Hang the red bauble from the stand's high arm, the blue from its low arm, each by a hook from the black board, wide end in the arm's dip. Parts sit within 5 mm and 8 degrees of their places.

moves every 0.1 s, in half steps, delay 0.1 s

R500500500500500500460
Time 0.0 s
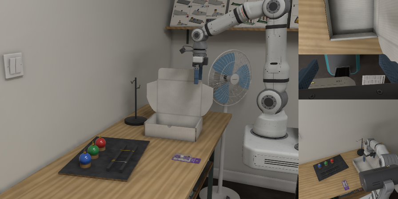C514 R560579655500600500529500596110e633488605

R495502495498500500460
R486506489498500502460
R471514475494498501460
R456522460489496502460
R440530446485494503460
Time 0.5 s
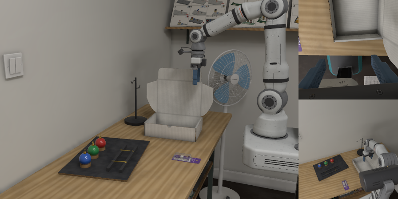C514 R555581651499600496528504596073e629488607

R430536436483494504460
R425538429481494504460
R422538426481494504460
R422538426481494504463
R422538426479494502500
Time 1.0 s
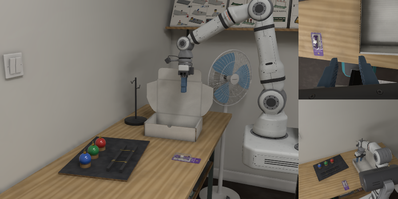C514 R539590635498598483523517596032e618490611

R422538428479494502500
R422538428481494504500
R422538426481494504500
R422536426481494504500
R422538428481494504500
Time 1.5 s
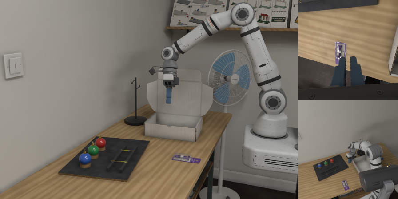C514 R518600615498594465517535592007e596497614

R422536428481494504500
R422536428481494504500
R420536427483496504500
R421538430483496504500
R422536428483496504500
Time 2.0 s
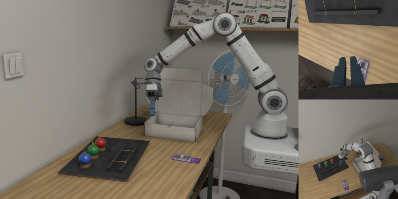C514 R498610597497587452512548587007e577508613

R421538430481496504500
R421538430481496504500
R422538428480496506500
R422536428480496506500
R429534431483496504500
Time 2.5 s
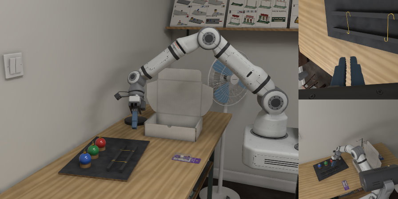C514 R479619579497579438507562578007e560524609

R435530439483496504500
R451522453487496505500
R466514468491498504500
R481506484495498503500
hold
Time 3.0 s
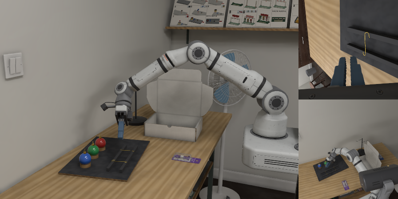C514 R468624568497572431503569572007e551537606

R498500500
hold
hold
R500506500
R502516498
R503530497
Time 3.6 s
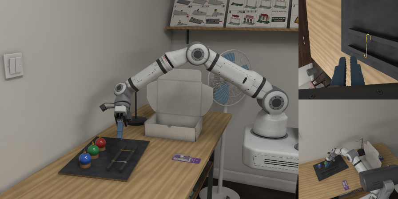C514 R467625568497572431503569572007e550538606

R503542495
R503550495
R504552493498500500500
R504552493
R501552494
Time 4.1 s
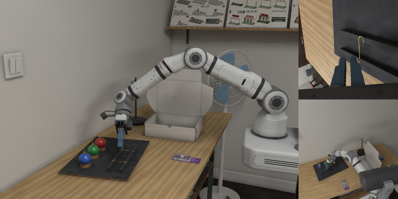C514 R468636567498572430503570572007e547544606

R502544492
R502534490
R502524490
R500518490
R499514487
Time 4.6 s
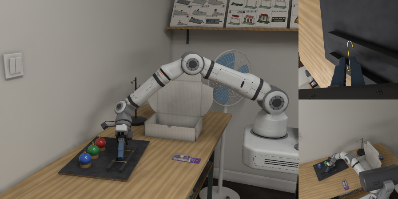C514 R469646565498572430503570572007e545549604

R501510488
R502508490
R501506494
hold
hold
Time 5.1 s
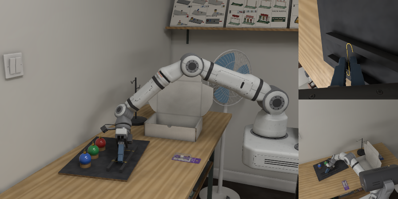C514 R469648562498572430503570572007e544550603

R500498500500500500497
hold
hold
hold
hold
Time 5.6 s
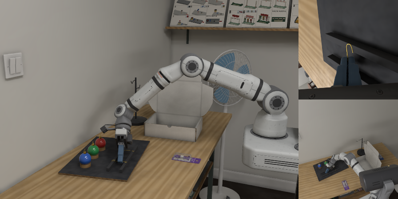C514 R469648562498572430503570572001e544550603

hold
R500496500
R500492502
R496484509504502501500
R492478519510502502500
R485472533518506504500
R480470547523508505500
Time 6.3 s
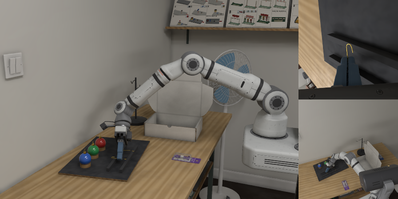C514 R467645565496574433503567574001e545548604

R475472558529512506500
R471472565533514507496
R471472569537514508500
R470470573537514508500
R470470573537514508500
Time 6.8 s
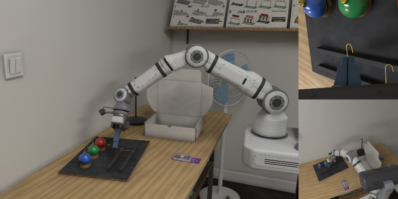C514 R461638580485589456508545589000e549539605

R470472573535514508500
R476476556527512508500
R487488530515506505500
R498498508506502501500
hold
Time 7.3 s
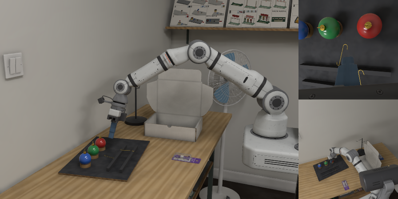C514 R455633593477595478514526596000e552535605

hold
R504498499496498499510
R506498499490496498508
R515500499482494496500
R523500497477492495500
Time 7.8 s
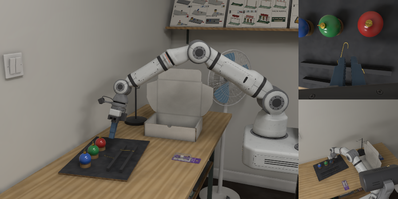C514 R457633593479594472513531594006e552535606

R534500495469488493500
R542496495465486492500
R549498498461486492500
R554498497463486492500
R554500497465488492500
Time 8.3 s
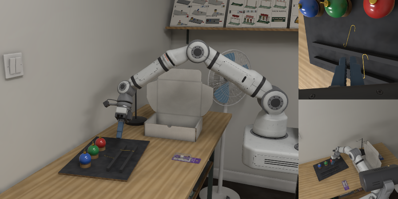C514 R467632592490583444506556582006e552536614

R547498498471490494500
R535498499477492495500
R522498501484494497500
R510500500
hold
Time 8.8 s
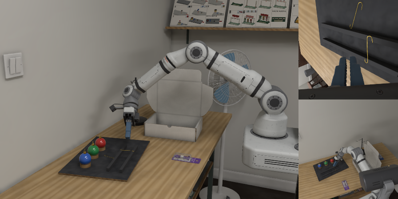C514 R475632592496572431504569572006e553537619

hold
hold
R502506502
R501514504
R501528506500498498500
R498536510
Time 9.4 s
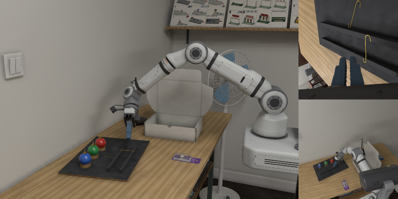C514 R475635593497572431503570572006e552539619

R500544510
R500544510
R501538506
R500528500
R499520494
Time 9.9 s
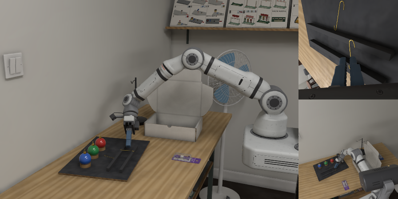C514 R475644595498572431504569572006e549544621

R500514490
R498510489
R500510490
R500508492
R501506494
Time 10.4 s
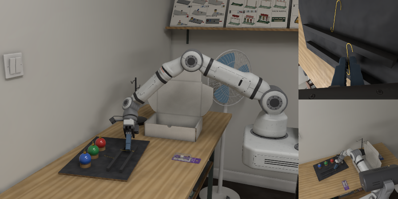C514 R475648592497572431503569572006e548547620

hold
hold
R500500500500498500497
hold
hold
hold
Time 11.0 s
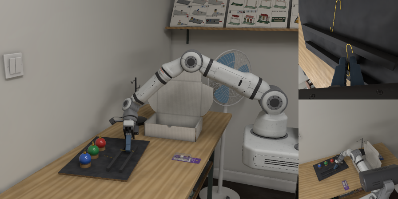C514 R475648592498572431503569572005e547547620

hold
hold
R502494500
R500490500
R495482503504502501500
R488478508510504502500
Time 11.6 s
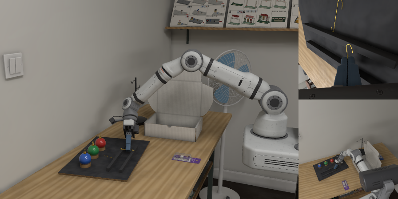C514 R474647592498573431503569572000e548546619

R481472514518506504500
R471468520523510505500
R463470527529512506500
R461470530534512505500
R460472532536512506500
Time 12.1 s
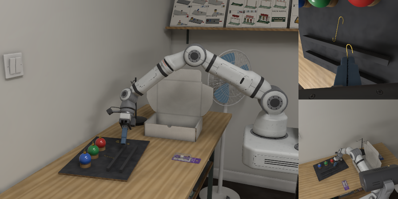C514 R468640597491583445506555583000e550540617

R458470532535514508500
R461472530537514508500
R461470530537514508500
R463470531537514510500
R465474531535514510500
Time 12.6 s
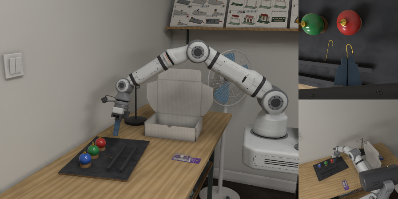C514 R458633604480595475514528595000e552535612

R463474531535514510500
R463474531535514510500
R467474528533512509500
R474478525528510510500
R480484516521508507500
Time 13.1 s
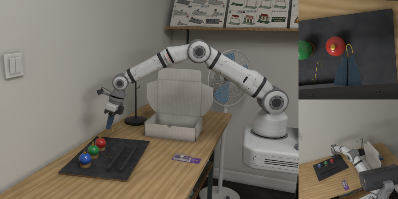C514 R449627612472596505524502597000e552535606

R487490512513506505500
hold
hold
hold
hold
R495504497
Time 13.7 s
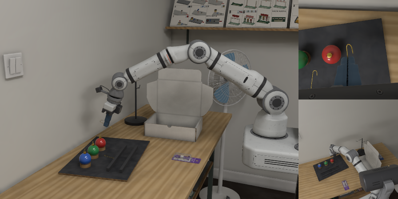C514 R447625614469594514527495596000e552535604

R490508492
R479516485
R473520482
R470522479
R472520480
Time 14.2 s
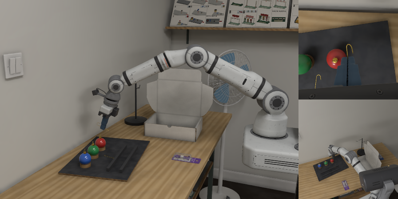C514 R443628611469594514527495596000e549540603

R479518483
R486514487
R491508492
R493502496
R490498500
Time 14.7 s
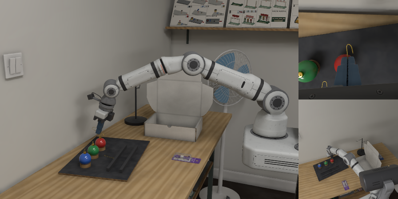C514 R438632607469594514527495596000e545548601

R489496502
R491494502500506502500
R495496503501514504500
R499496504503526507500
R501496504505532507500
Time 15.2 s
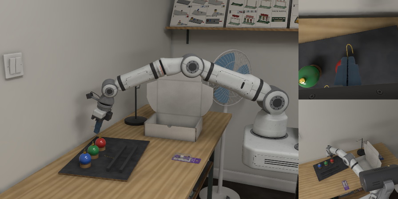C514 R436631608468593516533495594000e544550601

R503496505505536507500
R505496507507538508500
R507498506507538508500
R505498503507538508500
R505496503505538507500
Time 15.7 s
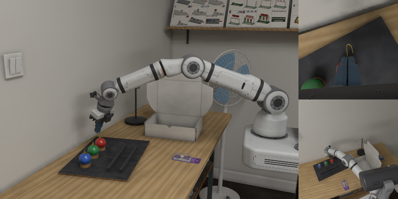C514 R437631609470590530561494579000e544550598

R505496503505538507500
R507496504505536507500
R508494502507534508500
R506484501510528510500
R504472501516520512500
